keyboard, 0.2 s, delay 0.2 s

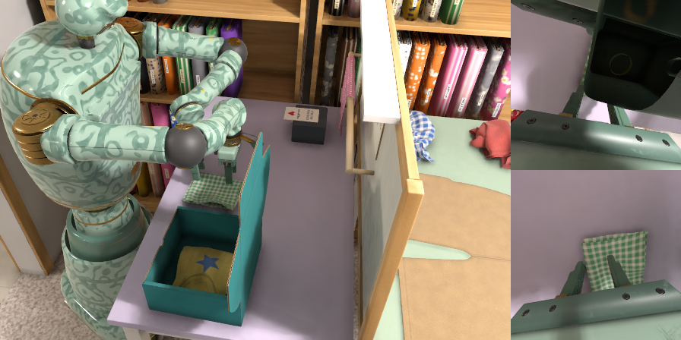R -71 896 993, -1 100 -5, -16 -5 -99, 42. L -168 896 1007, 7 100 -6, -16 -4 -99, 42. Base. Camera 944, 0 66 75, 100 0 0

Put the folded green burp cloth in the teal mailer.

R> d1 f4 w4 k1 L> d1 f5 w3
